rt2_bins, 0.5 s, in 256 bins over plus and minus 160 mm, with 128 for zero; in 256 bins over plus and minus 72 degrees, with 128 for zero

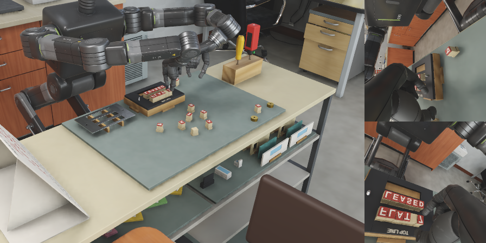R 489 80 93, -1 -1 -100, -94 33 1, 15, tips 15 26 124, 15 68 126, 7 43 73, -10 40 65, -21 39 59. L 497 209 100, 32 -46 -83, 81 58 -1, 14, tips 16 -26 124, 15 -68 125, 7 -43 74, -10 -40 66, -21 -39 60. Base. Camera 1498 -897 793, -59 62 -52, 70 71 4

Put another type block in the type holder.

0 207 113 112 128 128 63 216 128 128 128 128 128 128 128 128 128 128 128 128 128 128 128 128 128 128 128 128 128 216 128 128 128 128 128 128 128 128 128 128 128 128 128 128 128 128 128 128
